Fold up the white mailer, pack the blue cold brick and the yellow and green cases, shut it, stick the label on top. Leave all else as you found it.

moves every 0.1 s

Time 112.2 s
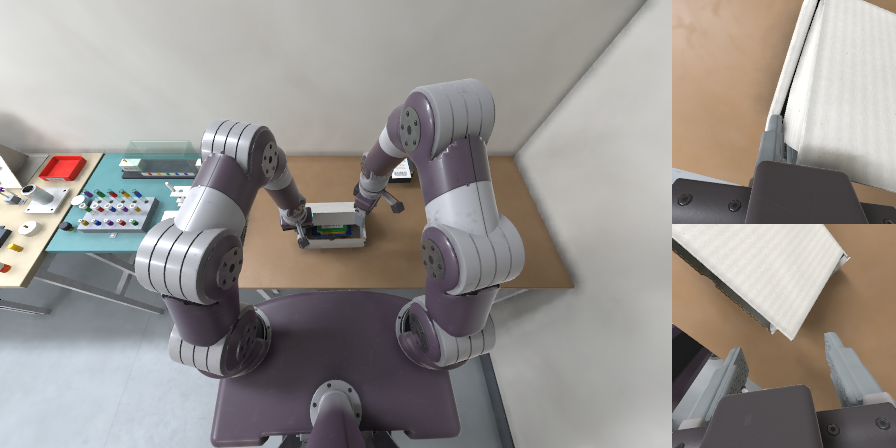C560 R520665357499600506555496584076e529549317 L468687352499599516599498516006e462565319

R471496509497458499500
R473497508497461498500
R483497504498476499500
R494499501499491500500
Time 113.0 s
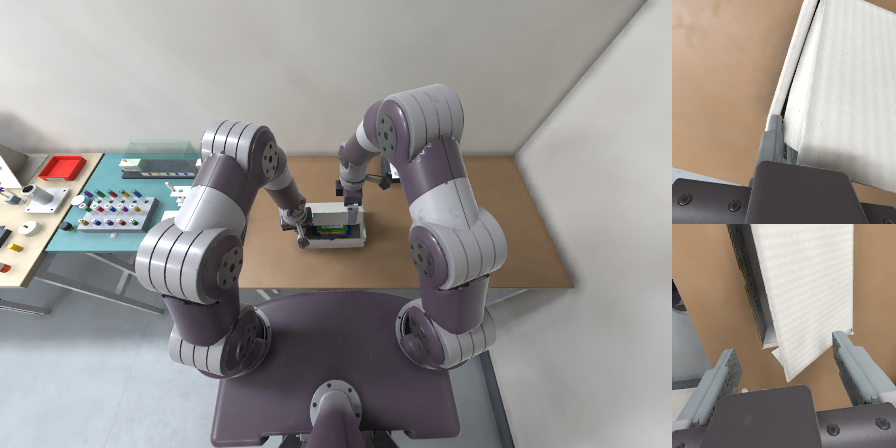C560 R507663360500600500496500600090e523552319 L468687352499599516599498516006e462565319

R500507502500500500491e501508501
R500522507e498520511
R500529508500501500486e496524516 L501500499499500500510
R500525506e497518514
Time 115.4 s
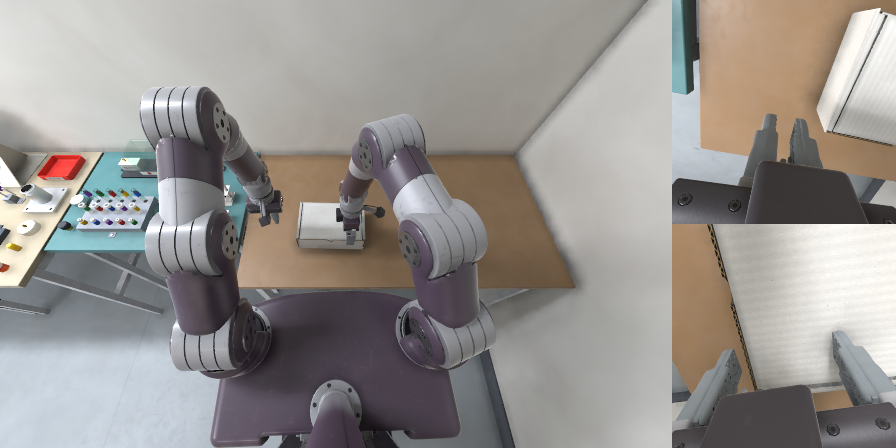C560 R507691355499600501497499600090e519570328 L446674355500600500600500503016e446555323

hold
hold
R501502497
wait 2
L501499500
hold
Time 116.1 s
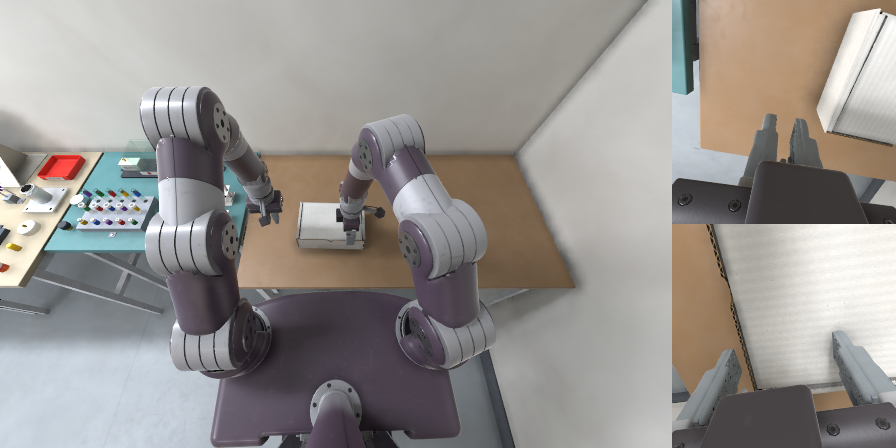C560 R508691355499600502497498600090e519570328 L446674355500600500600500503016e447555323

hold
R501500498499500500485 L504500501500500501484
R505491503502500501500 L521505511500502501500
R510481512507500502460 L537509520500504500500
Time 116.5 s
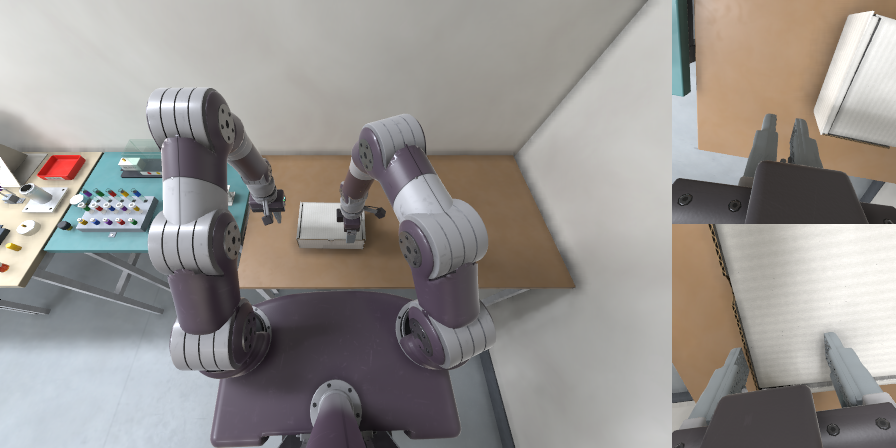C560 R508690356499600503496497600075e520569327 L450675357500600500600500502016e450556325

R520478529516500504463 L536508519500504500500
R528482540523500505500 L526506514501503499500
R526488535521500504500e526504483 L513503507e506505504
R519493525516500502500e514507485 L504500502e502503500
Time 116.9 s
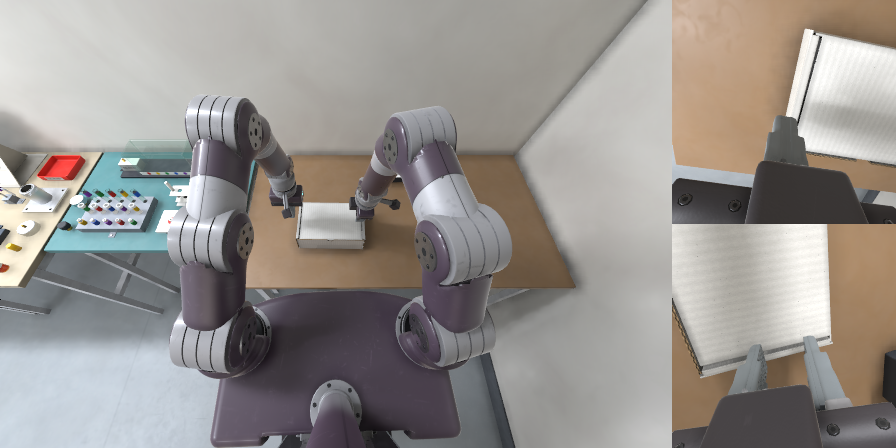C560 R517683370493595529498471596038e529565323 L460678363500600500600500498000e455561327

R517495520514500501500
R517496520513501500500 L499499499500500500500
R521497524515501500500
R526499530520501501500e522546452 Le500501502
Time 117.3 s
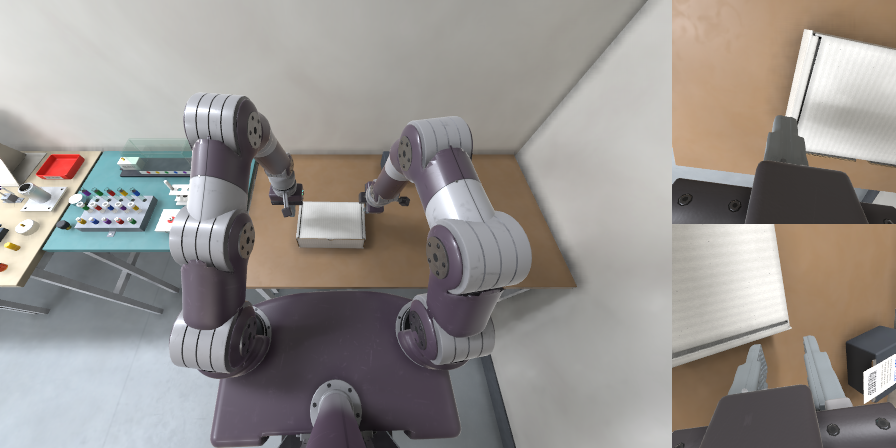C560 R525680379492587548499452588038e535566323 L461677364500600500600500498000e456560327

R531499536525501501500e525559445 Le500500502
R542500541532501501500e526559465 Le500500502
R550501543536502500500e527552499 Le500499502
R548508538533502499500e525548522 L501500500e499500502
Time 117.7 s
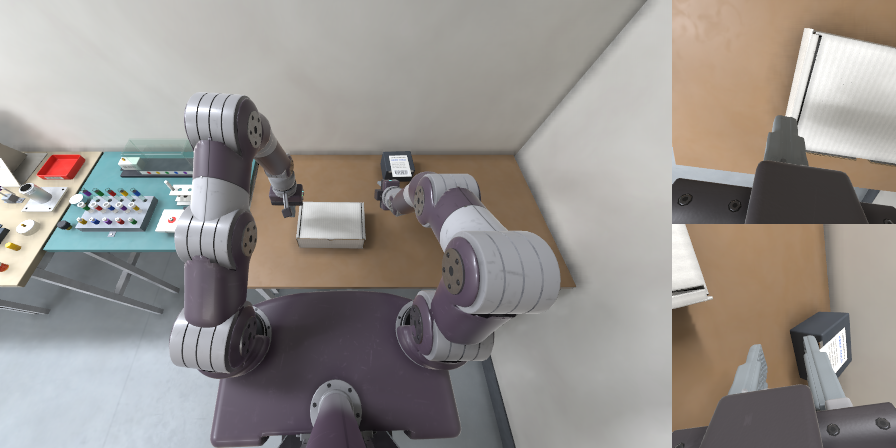C560 R540681396491562578500422563038e544587314 L461678364500600500600500498000e456560329

R545515534531503499500
R545519528531503499500
R544518520530503498500
R528512508520503498500
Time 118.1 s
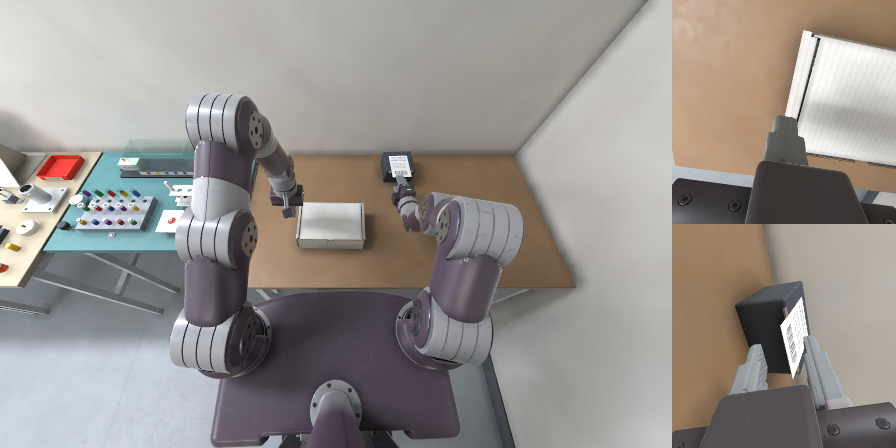C560 R559688409495524597500403524038e555613320 L461678363500600500600500498000e456560328

R511505500
R501499499
hold
hold
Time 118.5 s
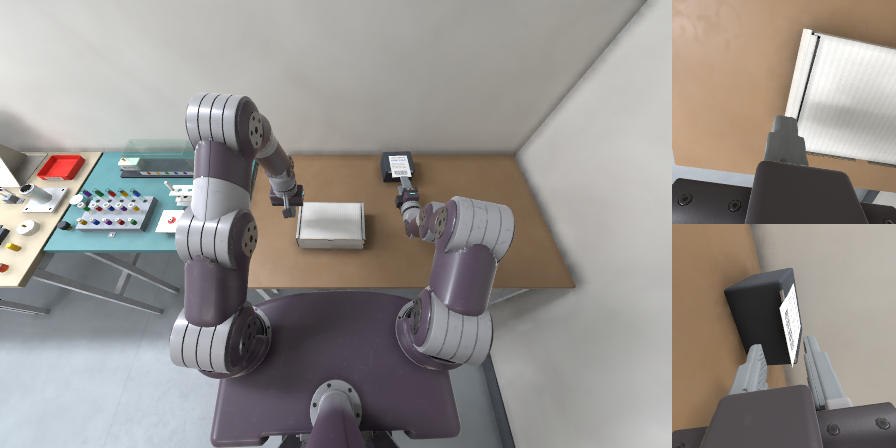C560 R562690409497517598500401517038e557619320 L461678363500600500600500498000e456561328

hold
L499499499
L498499499
hold
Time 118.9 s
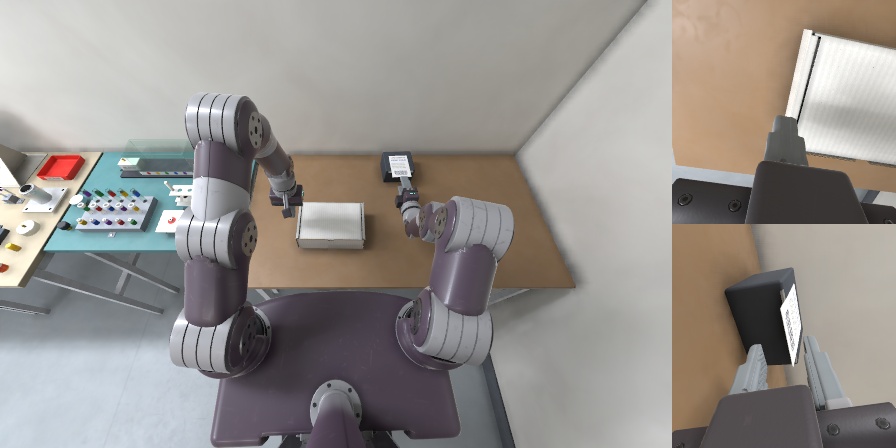C560 R562690409497517598500401517038e556619320 L460678363500600500600500498000e455560328

hold
hold
R500499509
R500500518
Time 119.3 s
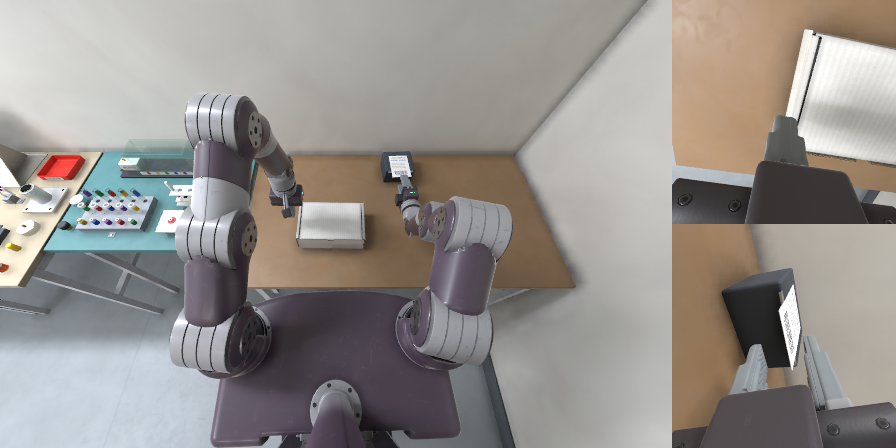C560 R562690412497517598500401517038e556620321 L460678363500600500600500498000e456561328

R500501521
R500501520500500500493
R499500514
R499499506
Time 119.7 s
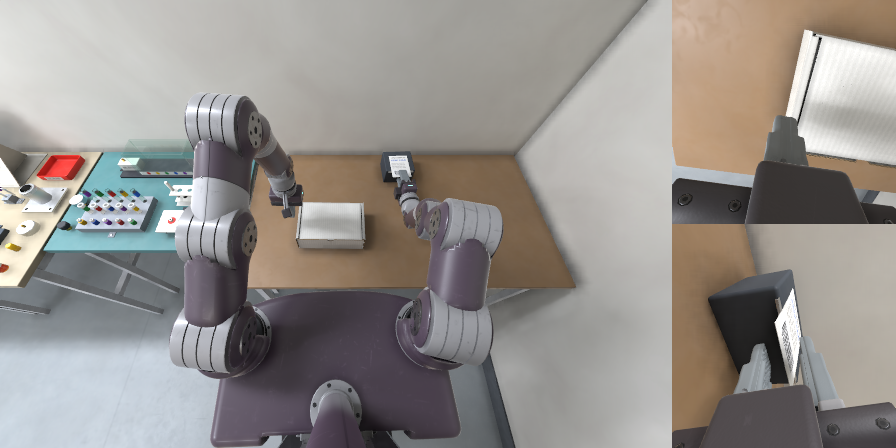C560 R562691419497517598500401517031e556623324 L460678363500600500600500498000e456560328

hold
hold
R500499499500500500469
hold
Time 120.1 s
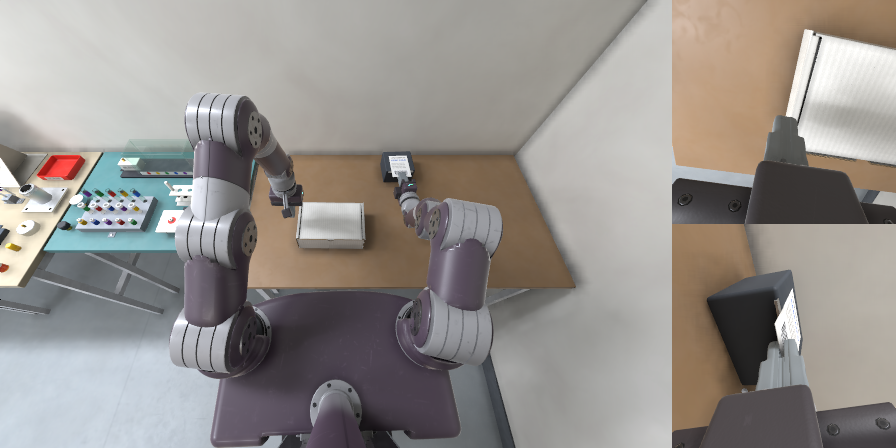C560 R562689420497516599500401516001e556624324 L460678363500600500600500498000e456561328

hold
R499504499
hold
hold
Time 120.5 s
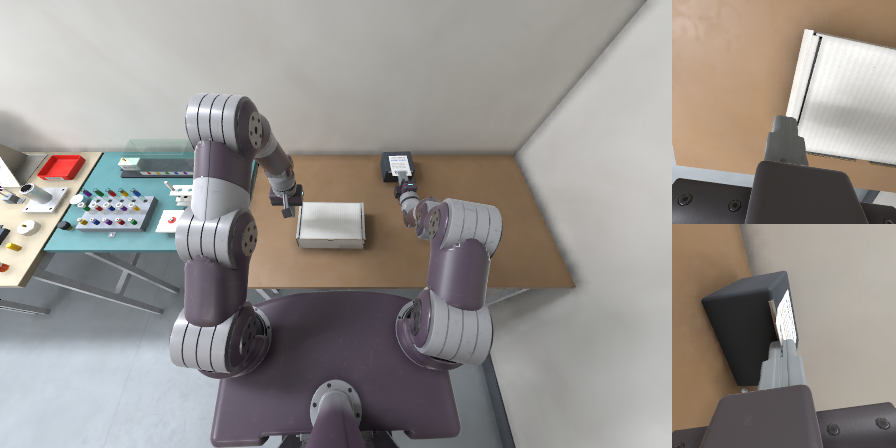C560 R562689420497515599500401515000e556624325 L460678364500600500600500498000e456561329

hold
R500497489
R500491478
R500486469
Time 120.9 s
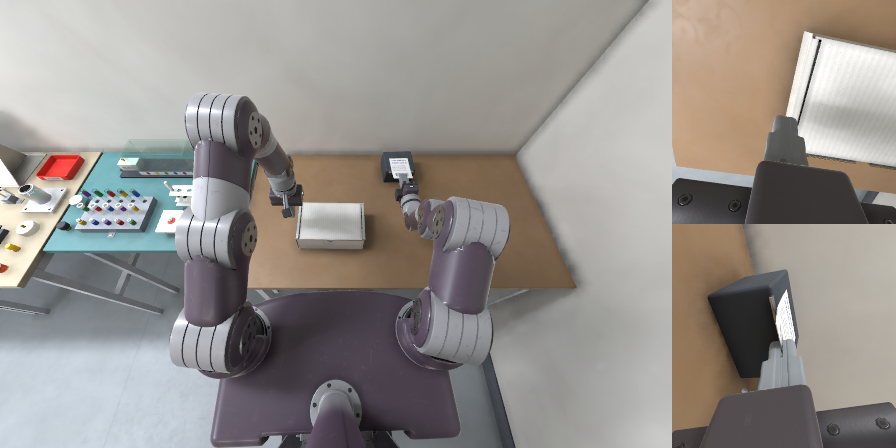C560 R562687414497517598500401517000e556620322 L460678363500600500600500498000e455561327

R500480472
R500474478
R497468485500498500500
R483470492500491500500e501469497 Le499501501
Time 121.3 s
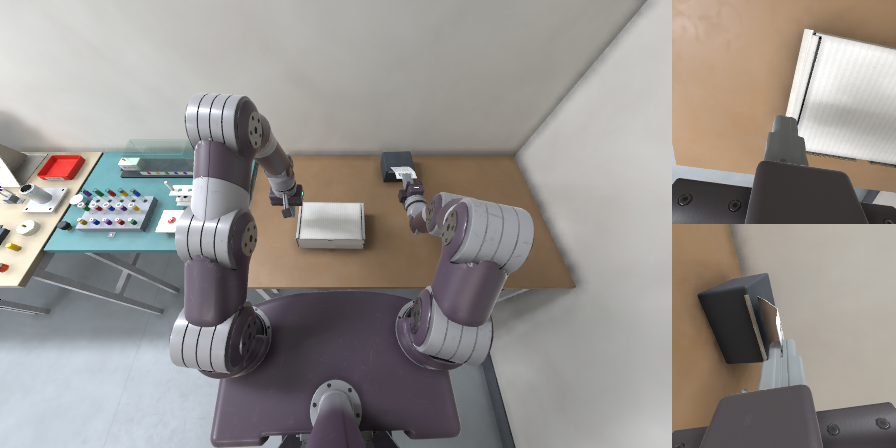C560 R561676406494517598499402517000e556607318 L460678363500600500600500498000e456561328

R466477495500483500500e501478502 Le500502501
R449486496501475500500
R438495492501468500500
R434499484500464501500
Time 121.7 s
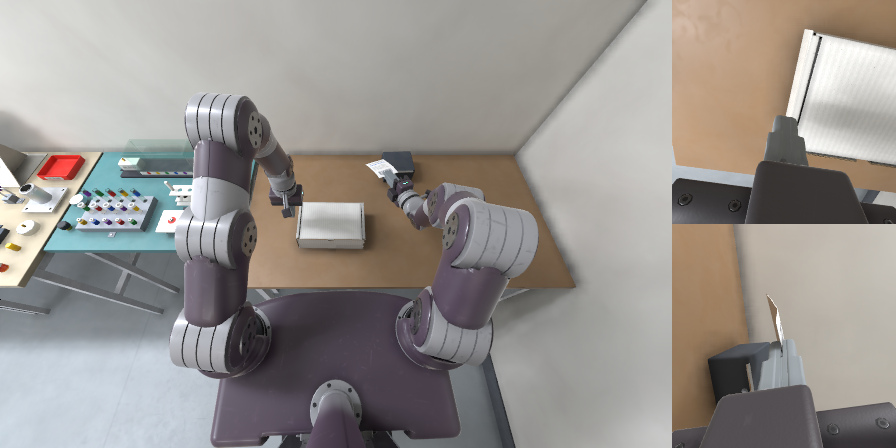C560 R539672404458517589493401515000e556601319 L460678363500600500600500498000e456560328

R436500476500462501500
R441500466500461500500
R446500458500461500500
R454500451500461501500
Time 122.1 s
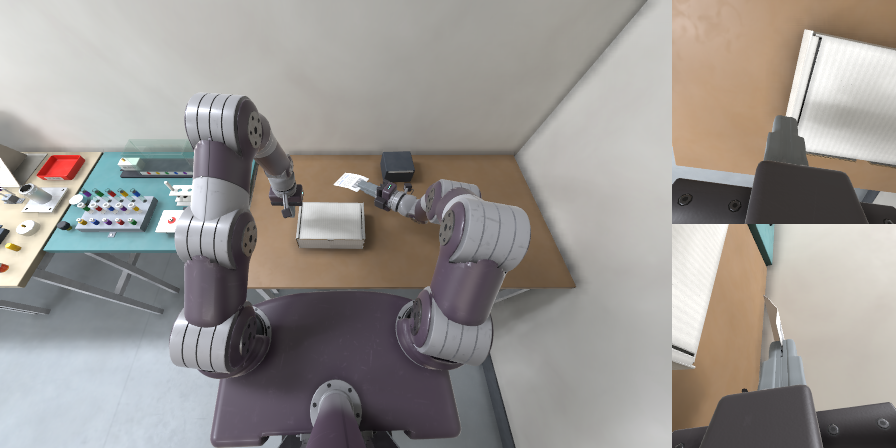C560 R515672390418517555486402510000e556603323 L460678363500600500600500498000e456560328

R462500446500460501500
R471500442500460500500
R480500443500463500500
R490500463500476501500
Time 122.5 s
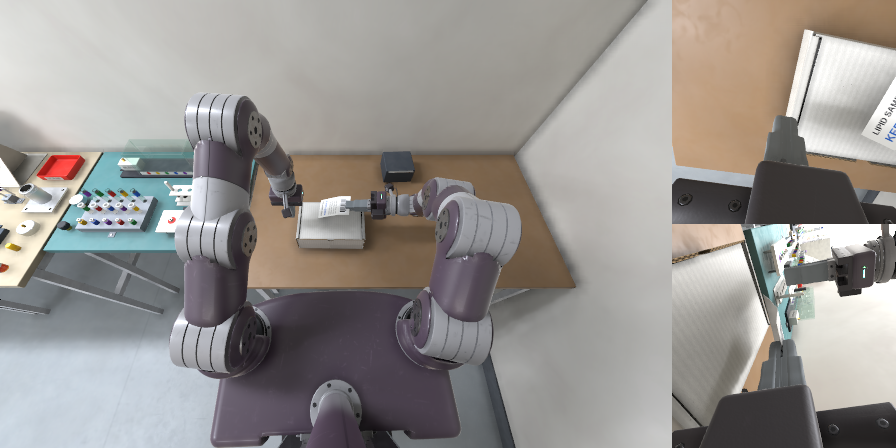C560 R504673367402518507483402501000e555605326 L460678363500600500600500498000e456560328

R497500485
R499499496500497500500
R500499498
hold
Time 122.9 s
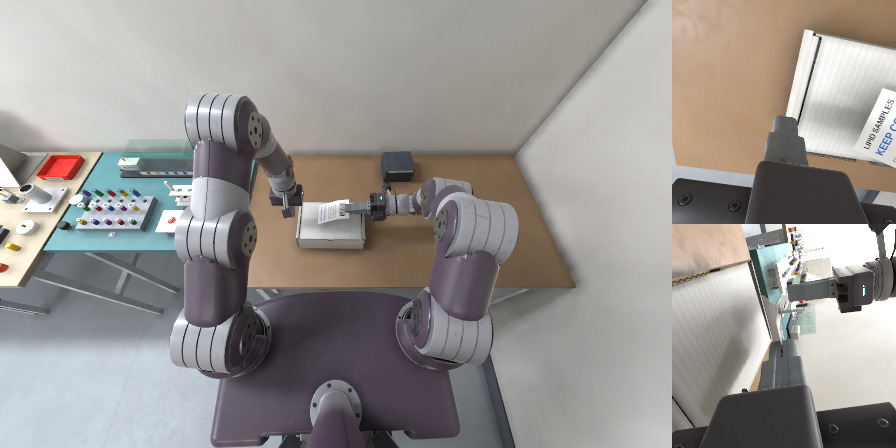C560 R504673366402517502483401500000e555606327 L460678363500600500600500498000e456560328

hold
hold
R499510500 L519503501
R500522500 L539506503
R502524500 L547507503
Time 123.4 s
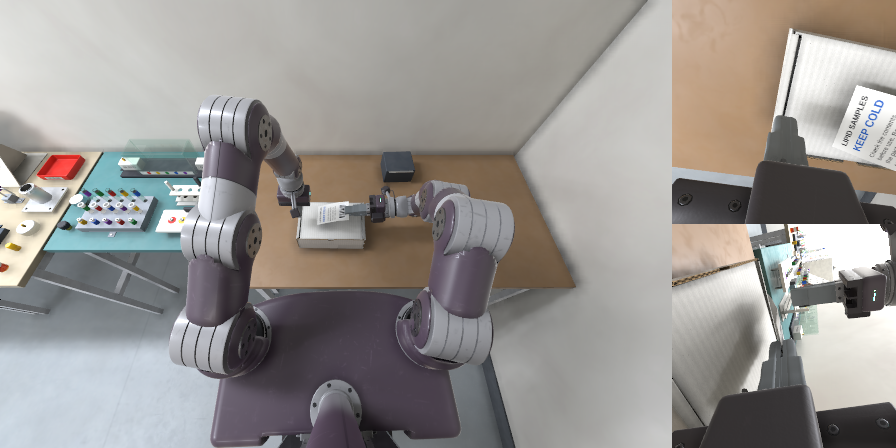C560 R504678366402517502483401500000e555611328 L468680364500600500600500498000e461562329

R504519500500500499500 L547507503
R503516498500500497500 L540509502
R503514498500500497500 L532512501
R502509499 L519516500
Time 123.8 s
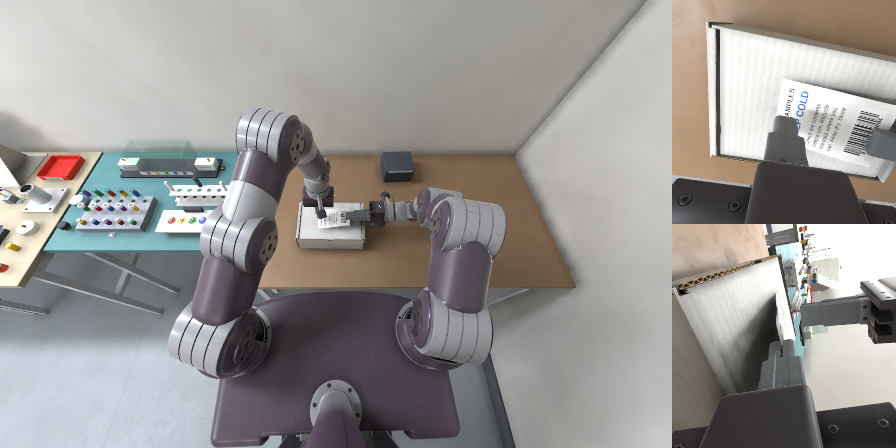C560 R505685366402519501481402500000e556617328 L485684365499600500600501498000e472568329

R501505500 L508519500
R500502499500500499500 L501516500
L499510499
L499505499
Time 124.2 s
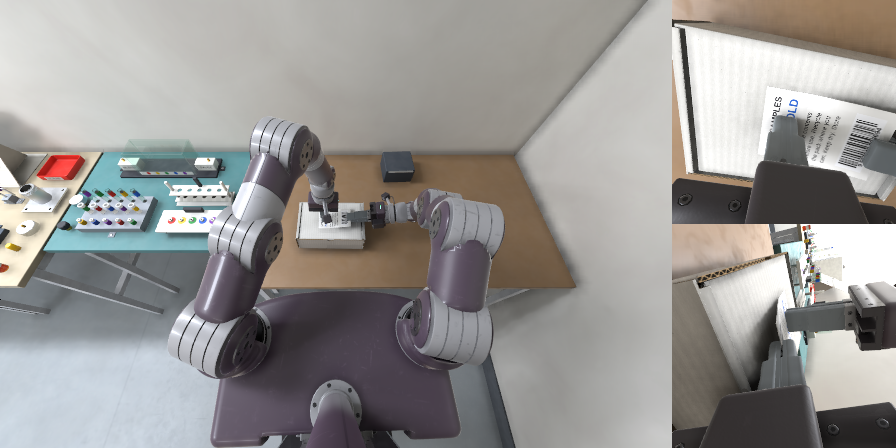C560 R506687366402520501480402500000e556618328 L487690365500600500600500498000e474574331

hold
R499499499500500500500
hold
R499499499500500500512
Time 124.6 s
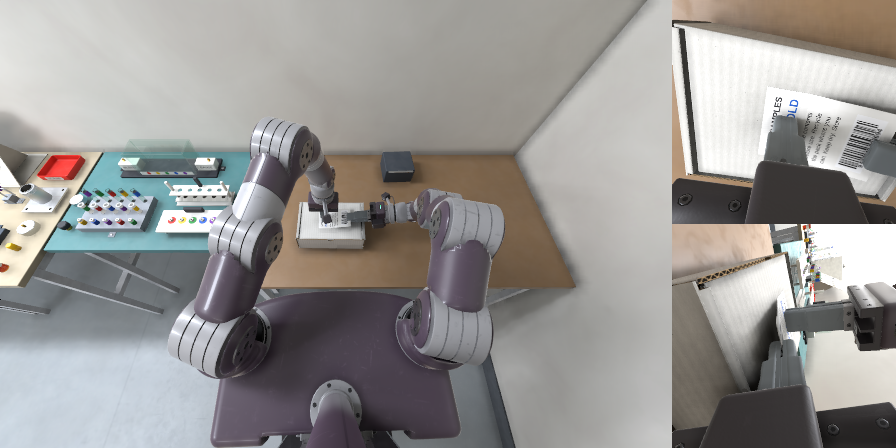C560 R506687366402520502480402500000e556618328 L487691366500600500600500498000e474574332

R499497499 L499502498500499500500
R500496499499500500511
R501497499
R504498499
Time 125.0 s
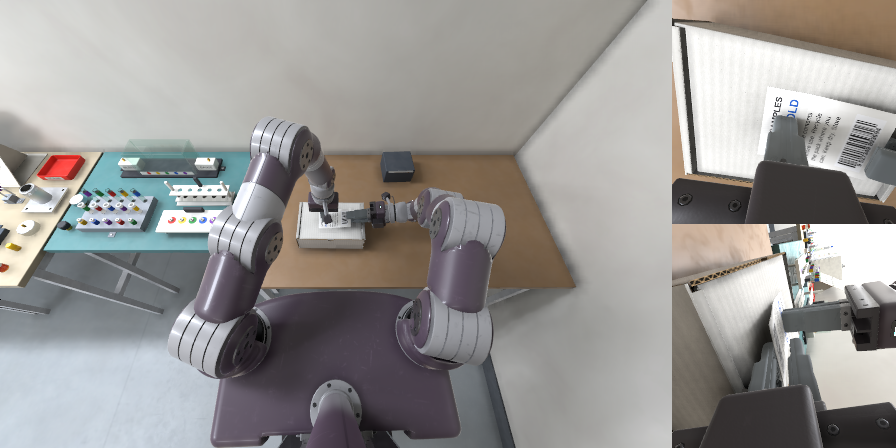C560 R506686366402520502480402500013e556617328 L487691366500600501600500499000e474574331

R513497499500500498500
R522495499500500497511
R530490496500502495500 L499500498
R537486494499504492518 L501498499499500500511
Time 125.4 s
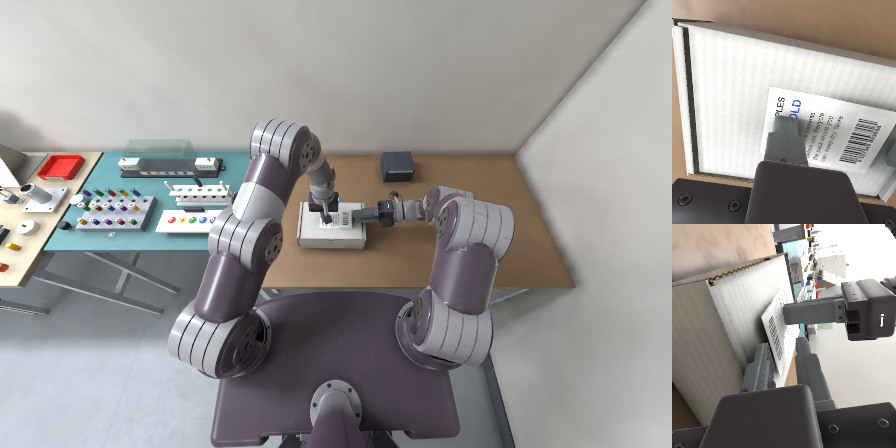C560 R515684366403524503476403501024e561613327 L488690366500600501600500499000e474574331

R541480491499507491500 L509490498
R544476489499508490515 L519482498500500500525
R543475488499508490500e517463476 L530486498e506495495
R538478489499507491500 L534496498
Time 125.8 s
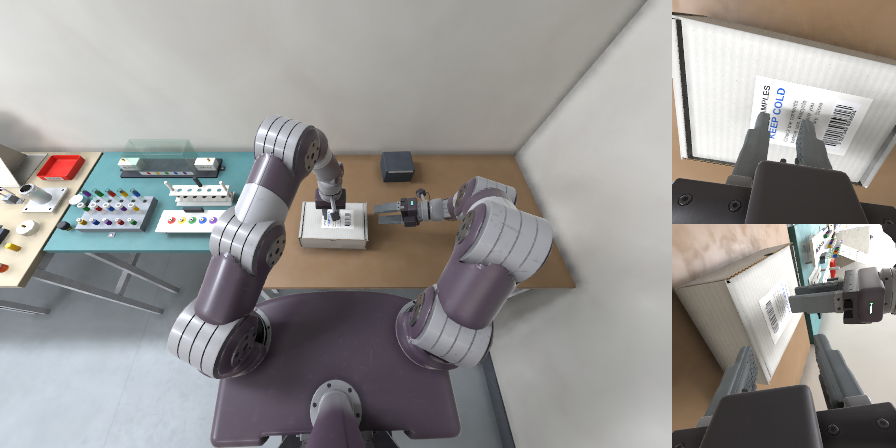C560 R531676362407536513465407505057e569597318 L493686365500600500600500499028e478572328

R523487494499504494500 L525507499
R507495498 L511513500
L502514500
L499511500
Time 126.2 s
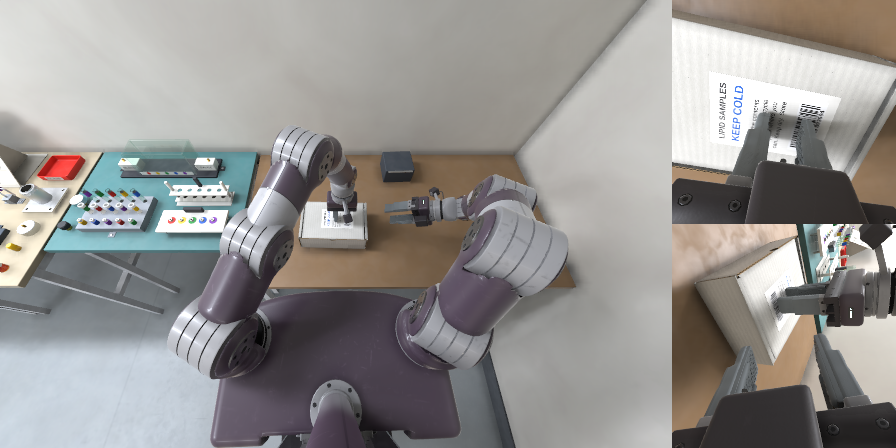C560 R539672361411542517458409508057e571592315 L502690365500600500600500499028e482577329

L499505499
hold
hold
hold
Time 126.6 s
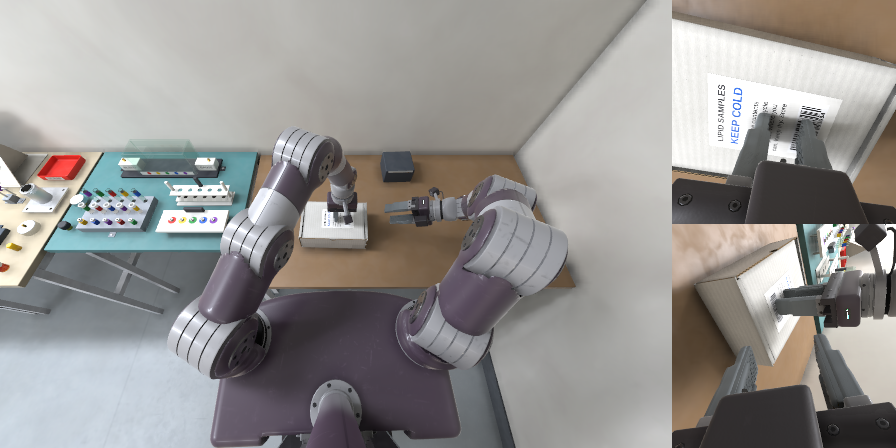C560 R539672361411542517459409508057e571592316 L502691366500600501600500499028e483577330

L496491498
L490479496500500500510
L473474494
L455477490500500500517
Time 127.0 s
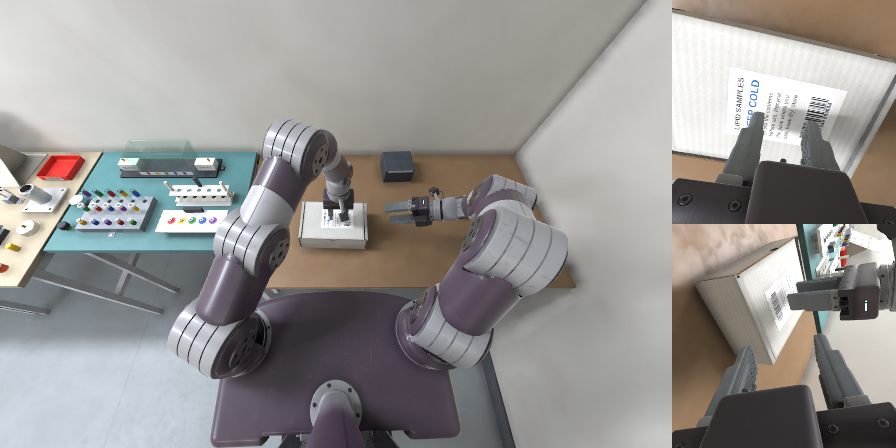C560 R539672360411542517459409508057e571592315 L497684364500600501600500499038e478570327

L446480488
L445481488499500500510
L445481488
L445481488500500501509
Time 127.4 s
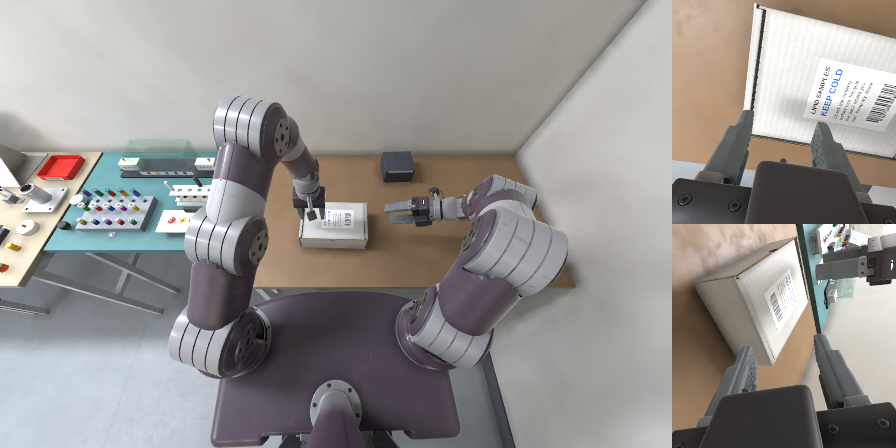C560 R539672361411542517459409508057e571592315 L478677361501600500600499499057e464559325

L445481488
L449482488
L467489492
L487496496
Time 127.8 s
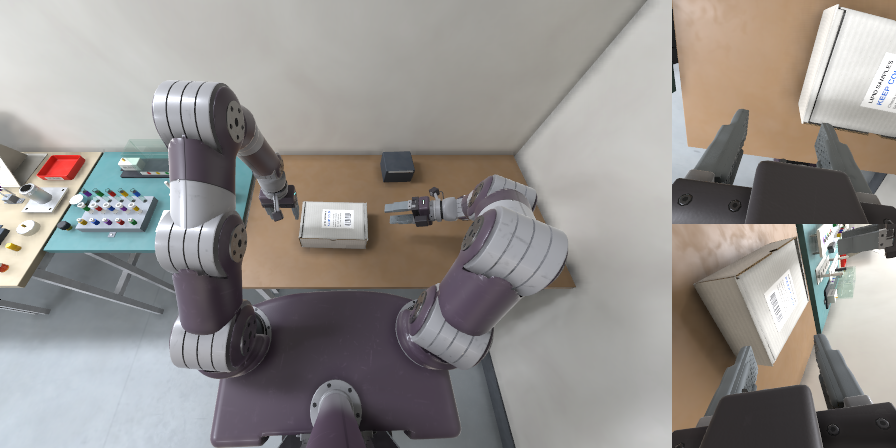C560 R539672361411542517459409508057e572592315 L456669356501600501600499499066e453552321

hold
hold
hold
hold
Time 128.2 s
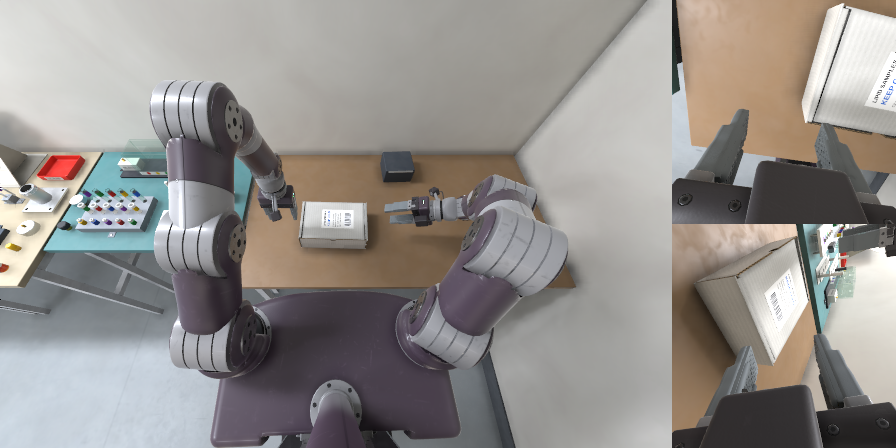C560 R539672361411542517459409508057e571592315 L455669356500600501600500499066e452552321

L499499499
hold
hold
hold
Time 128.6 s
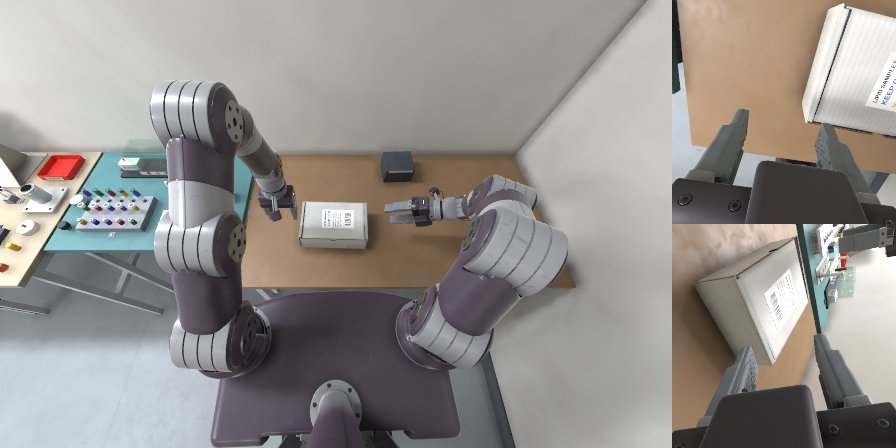C560 R539672361411542517459409508057e571592315 L455669356500600501600500499066e452552321

hold
hold
hold
hold
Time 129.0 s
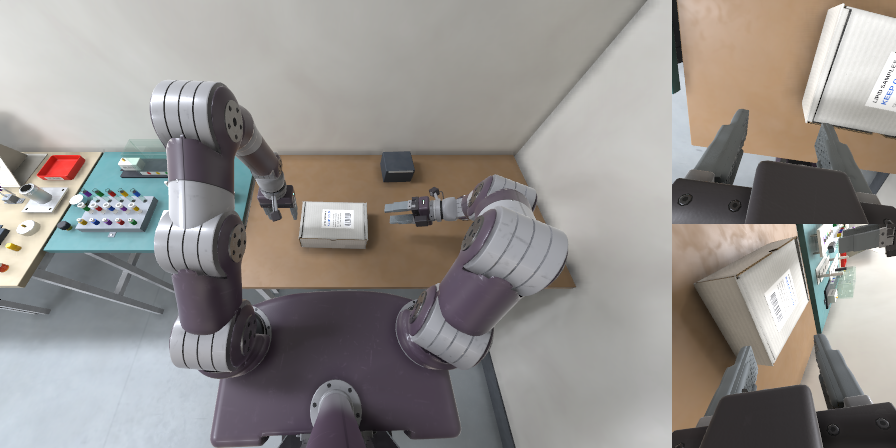C560 R539672361411542517459409508057e571592315 L455669356500600501600500499066e452552321

done
